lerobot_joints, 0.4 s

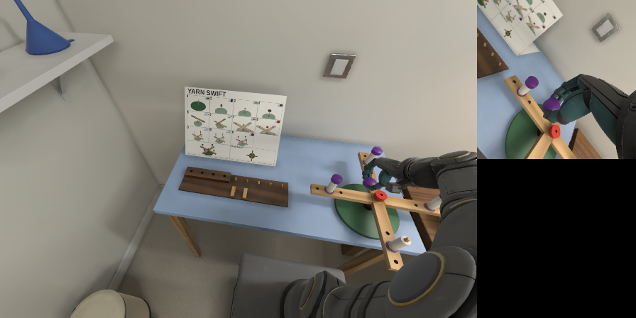R joints 25 -11 -13 124 35 47 -69, 380 -149 222, 0 1 -100, 98 18 0, 24, tips 13 21 105, 18 57 106, 3 58 105. Torso joints 515. Base. Camera 15 171 683, 64 11 -76, 17 -99 0
{"j1.pos": 25.0, "j2.pos": -11.1, "j3.pos": -13.4, "j4.pos": 123.8, "j5.pos": 35.2, "j6.pos": 46.9, "j7.pos": -68.8, "grip.pos": 30, "thumb_x.pos": 12.8, "thumb_y.pos": 20.9, "thumb_z.pos": 104.8, "index_x.pos": 17.8, "index_y.pos": 56.9, "index_z.pos": 105.5, "middle_x.pos": 2.9, "middle_y.pos": 57.8, "middle_z.pos": 104.7, "t1.pos": 514.7, "forward.pos": 0.0, "left.pos": 0.0, "turn_left.pos": 0.0}

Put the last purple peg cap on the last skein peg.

{"j1.pos": 33.4, "j2.pos": -17.6, "j3.pos": -24.2, "j4.pos": 125.8, "j5.pos": 30.1, "j6.pos": 54.1, "j7.pos": -73.9, "grip.pos": 12, "thumb_x.pos": 14.5, "thumb_y.pos": 35.8, "thumb_z.pos": 101.3, "index_x.pos": 17.1, "index_y.pos": 46.1, "index_z.pos": 102.7, "middle_x.pos": 3.3, "middle_y.pos": 54.4, "middle_z.pos": 103.2, "t1.pos": 514.7, "forward.pos": 0.2, "left.pos": 0.0, "turn_left.pos": 0.0}
